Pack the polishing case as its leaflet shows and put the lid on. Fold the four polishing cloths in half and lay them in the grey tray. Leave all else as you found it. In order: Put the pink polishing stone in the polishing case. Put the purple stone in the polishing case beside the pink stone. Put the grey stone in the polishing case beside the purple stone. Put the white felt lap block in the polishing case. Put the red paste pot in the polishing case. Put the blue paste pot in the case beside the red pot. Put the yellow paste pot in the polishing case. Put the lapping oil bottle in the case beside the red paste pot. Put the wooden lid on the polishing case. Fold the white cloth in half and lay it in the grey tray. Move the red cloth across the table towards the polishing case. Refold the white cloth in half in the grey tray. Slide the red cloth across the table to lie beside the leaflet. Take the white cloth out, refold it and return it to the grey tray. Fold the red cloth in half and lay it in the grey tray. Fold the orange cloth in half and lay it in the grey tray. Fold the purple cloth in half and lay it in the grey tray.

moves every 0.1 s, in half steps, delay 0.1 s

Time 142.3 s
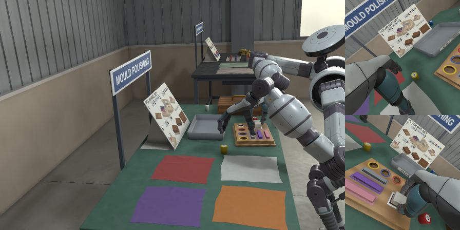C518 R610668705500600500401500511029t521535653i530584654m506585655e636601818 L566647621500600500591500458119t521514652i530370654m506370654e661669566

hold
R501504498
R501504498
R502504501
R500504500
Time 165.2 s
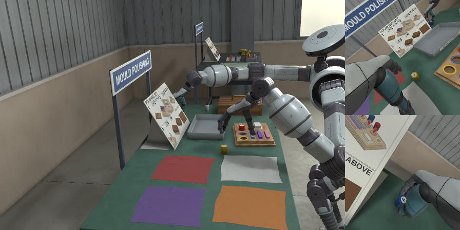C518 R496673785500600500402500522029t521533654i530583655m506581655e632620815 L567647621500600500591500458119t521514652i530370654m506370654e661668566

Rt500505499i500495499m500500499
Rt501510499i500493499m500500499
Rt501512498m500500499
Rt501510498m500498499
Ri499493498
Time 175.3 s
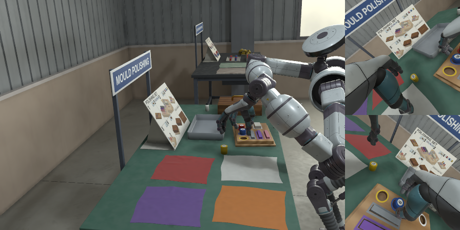C518 R584662681500600500401500510048t521524653i530592654m506592654e627601793 L564648624500600500589500455099t522502653i530383655m506382654e660667566

R500452542500498500500e517470539 L482510526502506501500t500489500i500510500m500510500
R501470557 L481508528502508501500t500489500i500510500m500510500
R501484564500496500500 L481510528502508501500t500489500i500510500m500511500
R502496567 L481512528500508500500t500501500i500500499m500501500
R501500569500496500500 L480514525500506500500t500492499i500505499m500503499
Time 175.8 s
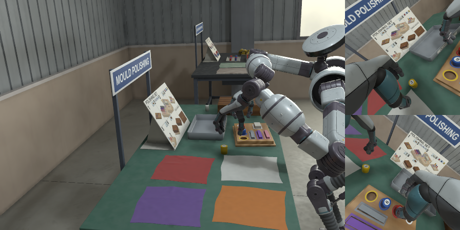C518 R585652691500600500400500509048t521524653i530592654m506592654e631596804 L560651631500600500586500450066t522485653i530399655m506399654e657663565

R502500570e528502568 L481516523500506500500t500501500i500502500m500502500
R502502570501496498500e529504567 L484518523500506500500t500497500i500505500m500505500
R503500568e531506568 L485522521502506501500t500497500m500501500
R501500569500496497500e533506565 L487524518502506501500t501481498i500511499m500504499
R501500569 L490530515t499500500i500501500m500501500
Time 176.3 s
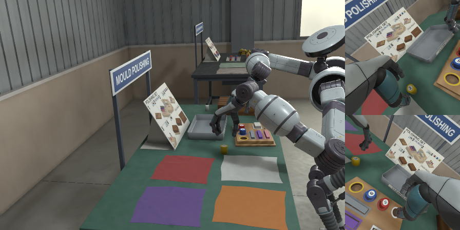C518 R585652708500600500400500506048t521524653i530592654m506592654e638598821 L555655637500600500584500445058t522482653i530404654m506403654e654659565

R501500569500496500500 L492532511500502500500t500499500i500501500m500501500
R503500566 L494532508t499507501i500495501m500500501
R502500563500498500500 L498530503500502500500
R502502553500498500500e532502545 L499526502i500498500
R500502542 L500522500
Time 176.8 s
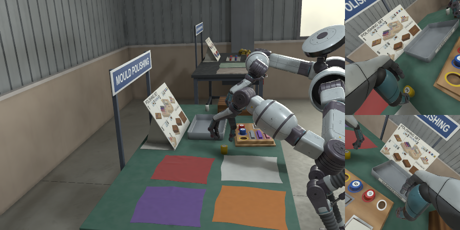C518 R585652725500600500400500503048t521524653i530592654m506592654e647600836 L553662640500600500582500443053t521478653i530405655m506405655e655661565

R501500530500498500500 L500514500
R501500520 L500512500
R500498510
R499500504
hold
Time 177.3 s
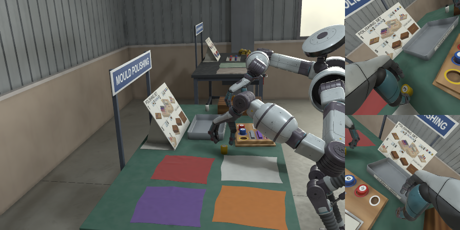C518 R586652732500600500400500502048t521524653i530592654m506592654e652601842 L553666640500600500582500443054t521479653i530405654m506405655e656663565

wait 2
L500502500
L500508500
L500514500
L500516500
L501518498
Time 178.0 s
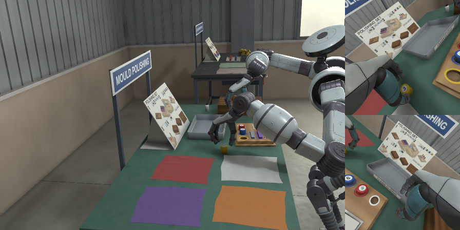C518 R586652733500600500400500502048t521524653i530592654m506592654e652601842 L553668640500600500582500443054t521479653i530405654m506405655e656663565

L501520498
L500522500
L500520500
L500516500
L500510500
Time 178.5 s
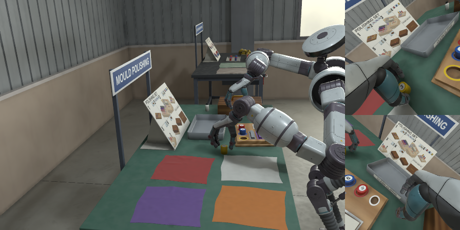C518 R586652733500600500400500502048t521524653i530592654m506592654e652601842 L553672640500600500582500443054t521479653i530405654m506405655e658666566

hold
hold
hold
Lt500496500i500503500m500504500
Lt500494500i500505500m500505500
Lm500505500
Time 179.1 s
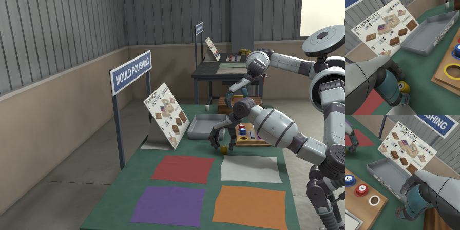C518 R586652733500600500400500502048t521524653i530592654m506592654e652601842 L553674640500600500582500443050t521477653i530406654m506407655e659667566

Lt500495500i500504500m500505500
Lt500496500i500504500m500505500
Lt500496500i500504500m500505500
Lt500495500i500504500m500505500
Lt500495500i500504500m500505500
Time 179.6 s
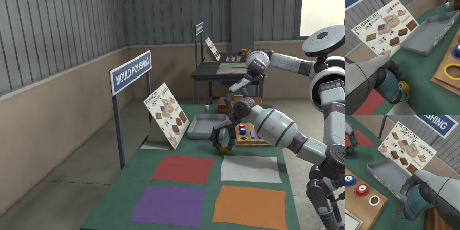C518 R586652733500600500400500502048t521524653i530592654m506592654e652601842 L553674640500600500582500443036t521470654i530413654m506415655e659667566

Lt500501500i500504500m500505500
Li500504500m500502500
Li500504500m500500499
Li500504500
Li500504500
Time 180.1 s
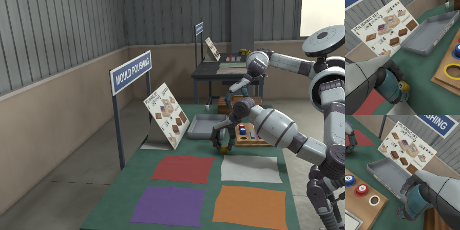C518 R586652733500600500400500502048t521524653i530592654m506592654e652601842 L553674640500600500582500443031t521470654i530419654m506419654e659667566

Lt500497499i501500500
Lt501494499i500501499m500501500
Lt501493499i500502499
Lt500495499
Li500504499
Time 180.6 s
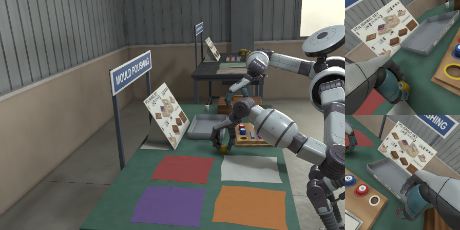C518 R586652733500600500400500502048t521524653i530592654m506592654e652601842 L553674640500600500582500443028t521468653i530420654m506419654e659667566

Lt500495499i500505499m500502499
Lt501494499
hold
Lt501493499i499505499m500502500
L500492500
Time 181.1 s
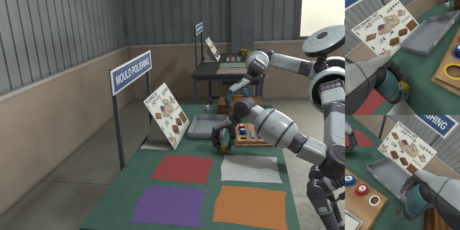C518 R586652733500600500400500502048t521524653i530592654m506592654e652601842 L553674640500600500582500443028t521468653i530421654m506419654e659667566

L500484500t501492499i500506499m500503500
L500472500m500503499
L500462500t501491498
L500450500
L505444503
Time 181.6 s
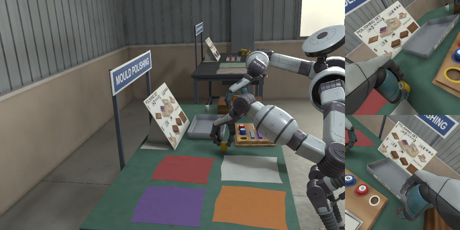C518 R586652733500600500400500502048t521524653i530592654m506592654e652601842 L553668640500600500582500443027t521467653i530421655m506420654e657664566

L517446517
L534456531
L546476542
L553490547
L553498549t501491498i499507498m500503499
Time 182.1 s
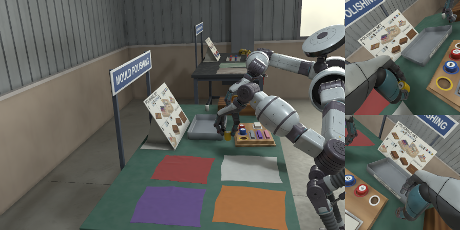C518 R586652733500600500400500502048t521524653i530592654m506592654e652601842 L560657646500600500582500443027t521467653i530421655m506420654e654660565

L553500549t501490498m500504499
L553502549
L555500551i500508498
L555500551e500492497
L552500548e497488498
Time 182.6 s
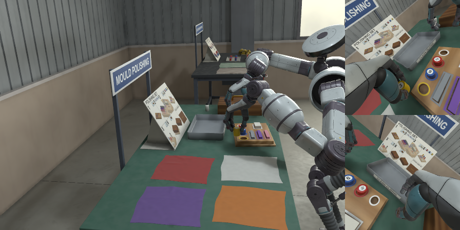C518 R586652733500600500400500502048t521524653i530592654m506592654e652601842 L574657659500600500582500443027t521467653i530421655m506420654e655661565

L545510541e502494497
L536522532
L521532519
L509532509
L502524501
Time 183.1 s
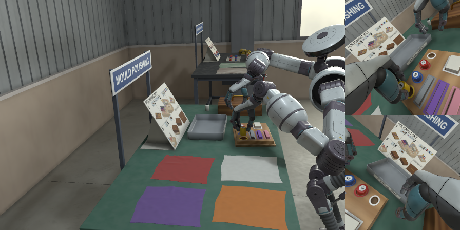C518 R586652733500600500400500502048t521524653i530592654m506592654e652601842 L583662667500600500582500443026t521467653i530421655m506420654e656661565

L501516498
L500508500
hold
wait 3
L501500498
hold
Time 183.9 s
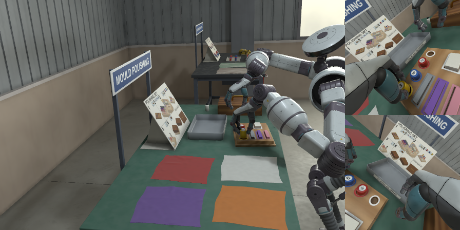C518 R586652733500600500400500502048t521524653i530592654m506592654e652601842 L583665667500600500582500443026t521467653i530421655m506420654e657663565

L501502498
L501504498
L500506500
L500506500
L500506500
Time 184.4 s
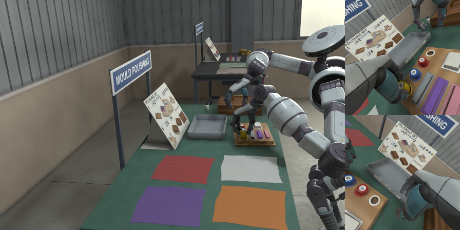C518 R586652733500600500400500502048t521524653i530592654m506592654e652601842 L583666666500600500582500443026t521467653i530421655m506420654e658664565

hold
L500504500
L500504500
L500506500
L500506500
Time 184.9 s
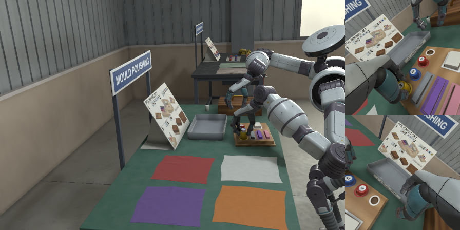C518 R586652733500600500400500502048t521524653i530592654m506592654e652601842 L583667666500600500582500443026t521467653i530421655m506420654e659665565

hold
L500504500
L500504500t500490498
L500506500
L500504500
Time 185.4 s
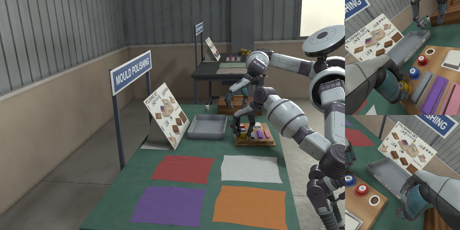C518 R586652733500600500400500502048t521524653i530592654m506592654e652601842 L583668666500600500582500443027t521467653i530421655m506420654e659666565

L500504500
L500504500
L500506500
L500506500
L500504500
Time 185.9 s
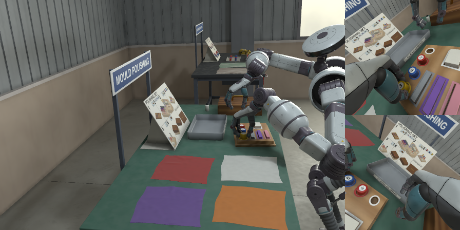C518 R586652733500600500400500502048t521524653i530592654m506592654e652601842 L583670666500600500582500443027t521468653i530422655m506420654e660667565

L500504500
L500506500
L500500500
hold
hold
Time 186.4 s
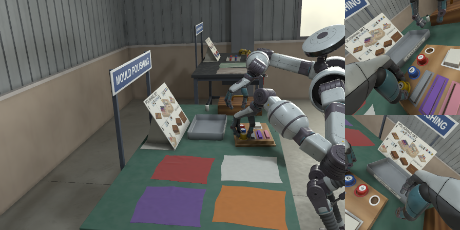C518 R586652733500600500400500502048t521524653i530592654m506592654e652601842 L583670666500600500582500443026t521468653i530422655m506420654e660667565

hold
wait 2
Lt501492498i499505498
Lt500497499i500502499m500501499
Lt500501500i500499500m500499500
hold
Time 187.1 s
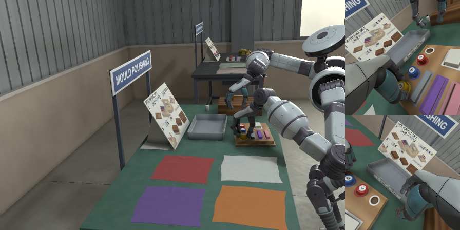C518 R586652733500600500400500502048t521524653i530592654m506592654e652601842 L583670666500600500582500443027t521468653i530421654m506420654e660667565

Li500499500m500499500
Lt500501500i500499500m500499500
Lt500502500i500497500m500497500
Lt500506500i500492500m500493500
Lt501505500i500491500m500493500
Lt501502500i500494500
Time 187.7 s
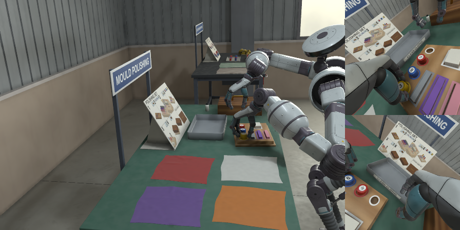C518 R586652733500600500400500502048t521524653i530592654m506592654e652601842 L583670666500600500582500443039t520473653i530415655m505414654e660667565

hold
Lt500499500
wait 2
R497500508 L500494500
R492500519 L500488500
R485498531 L500478500
R481498541 L499472502
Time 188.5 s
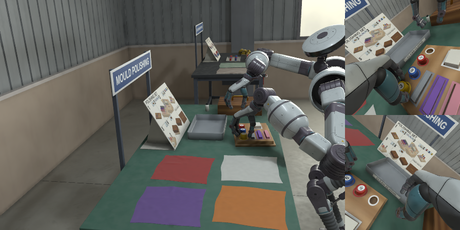C518 R585652734500600500400500502048t521524653i530592654m506592654e652601843 L583669666500600500582500443043t521474653i530411655m505411654e660666565

R475498553500502500500 L499462502
R470500564e530506533 L500456500
R466498574500502500500e535504537 L500448497
R465498578500502500500e537508538 L497446493
R465496581e536508535 L495450482
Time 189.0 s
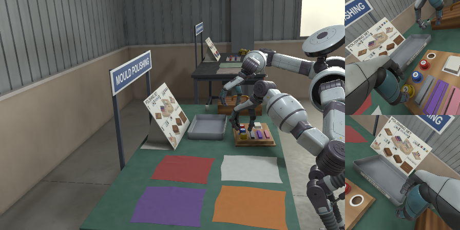C518 R578652748500600500400500503048t521524653i530592654m506592654e659603851 L583659666500600500582500443043t521474653i530411655m505411654e655661565

R464498580500502500500 L495458469
R463498581 L493470458
R461498580500502500500 L489482449
R463498581500504500500 L489494446
R463498581e525504520 L487498445
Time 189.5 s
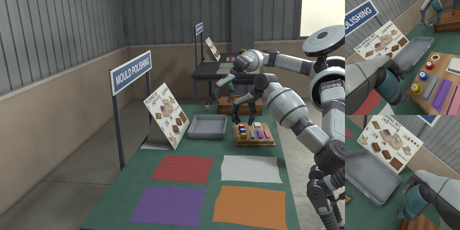C518 R569651768500600500400500504048t521524653i530592654m506592654e667606859 L581650658500600501582500443043t521474653i530411655m505411654e655661565

R464498580e527504521 L487500445
R464498580e525506520 L489500443
R464496580500502500500e519508515 L489500443
R463498581e518506513 L490500444e518522503
R461496580e515504510 L489500446
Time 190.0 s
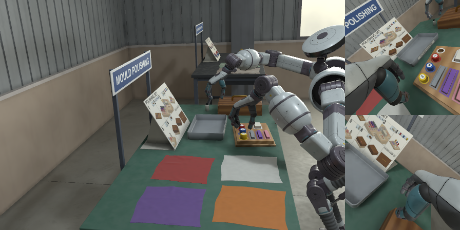C518 R560650788500600500400500506048t521524653i530592654m506592654e673607864 L579650644500600501582500443043t521474653i530411655m505411654e659669566

R463496581500502503500 L489500446
R465508581502504501500 L489504443
R464516575 L487500445
R472534558500502500500 L488500450
R481548538e504522505 L492500455
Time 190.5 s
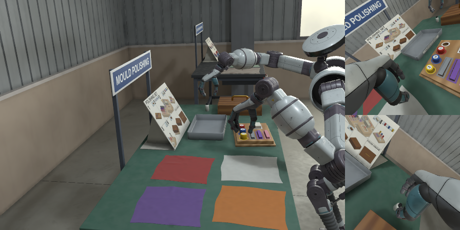C518 R551651808500600500400500508048t521524653i530592654m506592654e676610866 L576650630500600501582500443043t521474653i530411655m505411654e663673567

R493552517e502522504 L494498464
R498544506e500518503 L493498471
R500532500e505512503 L495500479
R500522500e503508502 L498500486
hold
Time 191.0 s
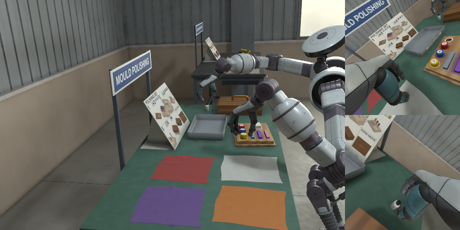C518 R548662814500600500400500508048t521524653i530592654m506592654e676615867 L574649622500600501582500443043t521474653i530411655m505411654e664675568

hold
L500500500
R500500500
hold
hold
R500504500
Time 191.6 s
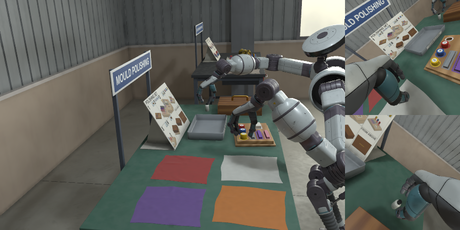C518 R548663813500600500400500508048t521524653i530592654m506592654e676615867 L574649621500600500582500443043t521474653i530411655m505411654e664674568

R500508500
R500512500
R500516500
R500520500
R500524500
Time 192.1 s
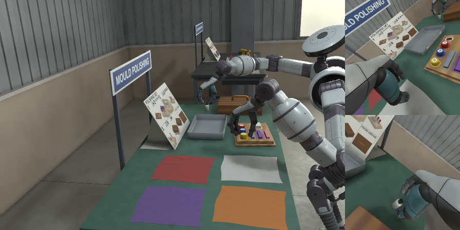C518 R548666813500600500400500508048t521524653i530592654m506592654e676617867 L574649621500600500582500443043t521474653i530411655m505411654e664674568

R499526502
R500528500
R500524500
R500518500
R500512500
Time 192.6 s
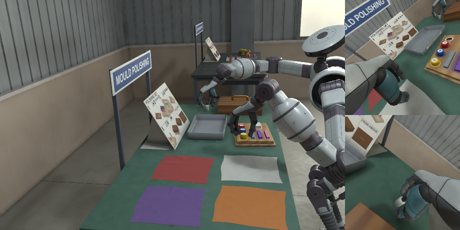C518 R548672813500600500400500508048t521524653i530592654m506592654e676620867 L574649621500600500582500443043t521474653i530411655m505411654e664674568

R500510500
R500506500
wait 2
Rt500503500m500499500
Rt500506500i500496500m500495500
Rt500506500
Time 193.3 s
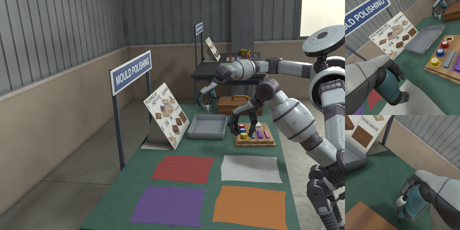C518 R548673814500600500400500508047t521524653i530592654m506592654e677621867 L574649621500600500582500443043t521474653i530411655m505411654e664674568

Rt500505500m500495500
Rt500504500i500496500m500495500
Rt500504500m500495500
Rt500504500i500497500m500495500
Rt500504500i500497500m500495500
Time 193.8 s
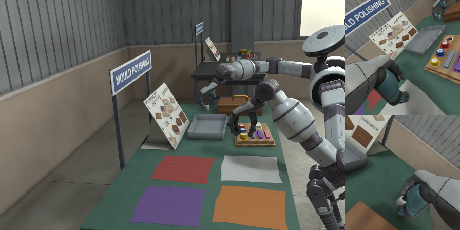C518 R548673814500600500400500508032t521532653i530586654m506584654e677621867 L574649621500600500582500443043t521474653i530411655m505411654e664674568

Rt500504500i500497500m500495500
Rt500505500i500497500m500495500
Rt500505500i500497501m500495500
Rt500505500i500497501m500495500
Rt500500499i500495500m501500500
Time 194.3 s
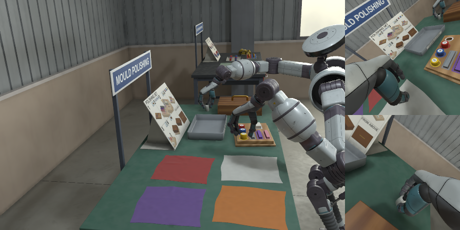C518 R548673814500600500400500508020t521538654i530581655m506576655e677621867 L574649621500600500582500443043t521474653i530411655m505411654e664674568

Rt500502499i500498499m500499499
Rt500506498i500497499m500498499
Rt501510498i500496499m500497499
hold
hold
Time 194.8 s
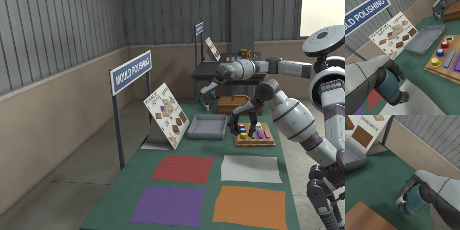C518 R548674814500600500400500508018t521539653i530579655m506575654e677621867 L574649621500600500582500443043t521474653i530411655m505411654e664674568

Rt500507498m500497499
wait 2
R500492500
R500484500
R500470500e498482499
R500460500e497476498
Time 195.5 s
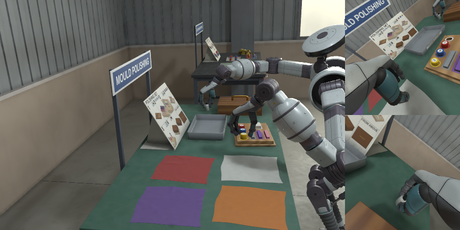C518 R548672814500600500400500508017t521540653i530580655m506575655e677621867 L574649621500600500582500443043t521474653i530411655m505411654e664674568

R500444500e501466498
R500432500
R500418497
R504416488
R512424465
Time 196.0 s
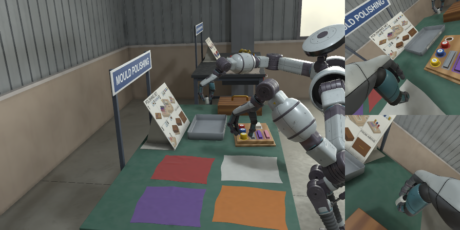C518 R548658814500600500400500508017t521540653i530580655m506575655e676613866 L574649621500600500582500443043t521474653i530411655m505411654e664674568

R524444438e494462491
R533474418
R535492412
R536508410t501508498i499494498
R536506410t501509498m500496499e478488482
